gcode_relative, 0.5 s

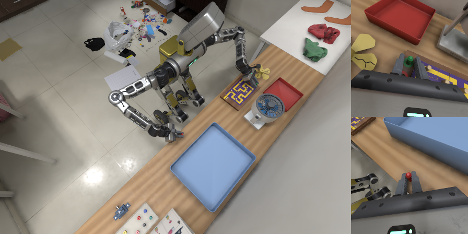R 358 -355 24, 52 60 -61, 75 -66 0, 12. L 490 317 36, 78 17 -60, 21 -98 0, 28. Base. Camera 567 -647 1090, -28 30 -91, 72 69 1

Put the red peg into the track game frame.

T1 G91 G1 X0.0 Y3.7 Z35.2 A0.0 B0.0 C0.0 S0.0
T2 G91 G1 X-9.7 Y2.1 Z29.7 A0.4 B-0.2 C-1.0 S28.0
